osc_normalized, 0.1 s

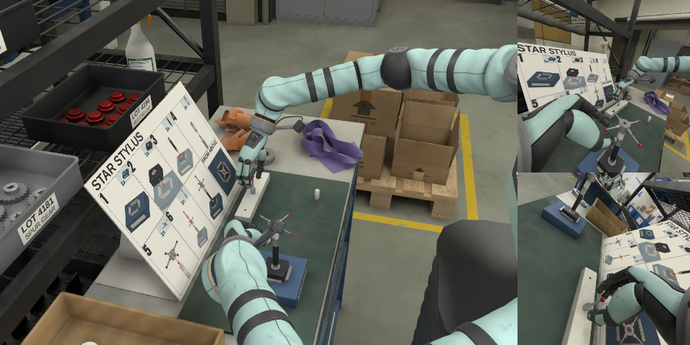R 577 -256 933, 0 1 -100, 42 91 1, 28, tips 13 19 105, 20 60 106, 5 60 106. L 470 21 1032, -40 -71 -58, -87 49 0, 7, tips 12 -25 105, 13 -53 106, 5 -37 62. Base. Camera 284 649 1649, 24 -77 -59, -96 -28 -2

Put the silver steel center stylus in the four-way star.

[0.000, -0.001, -0.003, -0.006, -0.002, 0.001, 0.30, 0.000, 0.000, 0.000, 0.000, 0.000, 0.000, 0.000, 0.000, 0.000, 0.000, 0.000, 0.000, 0.000, 0.000, 0.000, 0.82, 0.000, 0.000, 0.000, 0.000, 0.000, 0.000, 0.000, 0.000, 0.000, 0.000, 0.000, 0.000]
